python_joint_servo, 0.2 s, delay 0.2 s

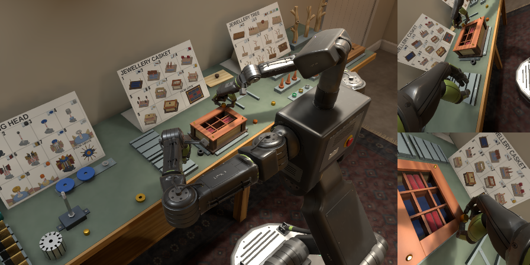R joints 80 41 -92 102 55 -50 39, 535 -95 81, 6 0 -100, 84 55 5, 14, tips 17 27 107, 18 67 108, 6 44 69, -10 40 60, -22 40 55. L joints 73 87 -81 126 95 -48 -15, 371 278 125, -1 -1 -100, -64 77 0, 13, tips 15 -33 124, 23 -61 125, 6 -61 126, -9 -40 66, -21 -39 59. Torso joints 395. Base. Camera -391 886 1125, 56 -50 -67, -67 -74 -1
right.servo_j([1.391, 0.716, -1.611, 1.781, 0.957, -0.873, 0.680])
right.gripper.move(0.014)
right.move_thumb(0.017, 0.027, 0.107)
right.move_index(0.018, 0.067, 0.108)
right.move_middle(0.006, 0.044, 0.069)
right.move_ring(-0.010, 0.040, 0.060)
right.move_little(-0.022, 0.040, 0.055)
left.servo_j([1.276, 1.523, -1.405, 2.192, 1.656, -0.844, -0.269])
left.gripper.move(0.013)
left.move_thumb(0.015, -0.033, 0.124)
left.move_index(0.023, -0.061, 0.125)
left.move_middle(0.006, -0.061, 0.126)
left.move_ring(-0.009, -0.040, 0.066)
left.move_little(-0.021, -0.039, 0.059)
torso.move(0.395)
base.move(0.000, 0.000, 0.000)

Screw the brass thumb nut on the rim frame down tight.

right.servo_j([1.410, 0.710, -1.604, 1.582, 1.599, -0.756, -0.334])
right.move_middle(0.006, 0.044, 0.074)
right.move_ring(-0.010, 0.040, 0.064)
right.move_little(-0.021, 0.039, 0.058)
left.move_thumb(0.015, -0.032, 0.124)
left.move_index(0.024, -0.062, 0.126)
left.move_little(-0.021, -0.040, 0.059)
